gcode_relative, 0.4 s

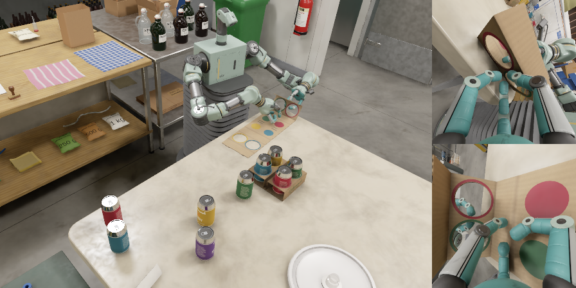R 520 48 933, 29 70 -65, -23 -61 -76, 10, tips 0 -1 147, 16 10 108, -17 9 108. L 500 142 958, 22 -92 -34, 8 -33 94, 12, tips 0 15 148, 11 -7 147, -11 -7 146. Base. Camera 1589 -1230 2012, -61 48 -63, 59 81 5

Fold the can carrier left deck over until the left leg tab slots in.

T1 G91 G1 X0.3 Y0.4 Z0.2 A0.0 B0.0 C0.0 S24.7
T2 G91 G1 X-6.1 Y26.6 Z-42.1 A-4.9 B-1.1 C0.0 S10.2
T2 M100 (thumb) 0.0 -2.1 -1.0
